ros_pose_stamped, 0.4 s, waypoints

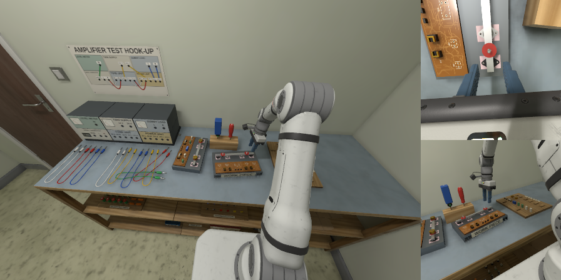R 613 -42 106, -2 13 -99, 99 17 0, 37. Base. Camera 5 158 717, 73 6 -68, 9 -100 0
pose: {position: {x: 0.6130, y: -0.0421, z: 0.1064}, orientation: {x: -0.644, y: -0.762, z: -0.043, w: 0.048}}
gripper: {position: 0.0373}
base: {forward: 0.0000, left: 0.0000, turn_left: 0.000}

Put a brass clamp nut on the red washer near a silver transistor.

pose: {position: {x: 0.6512, y: -0.2010, z: 0.1067}, orientation: {x: -0.596, y: -0.803, z: -0.017, w: 0.024}}
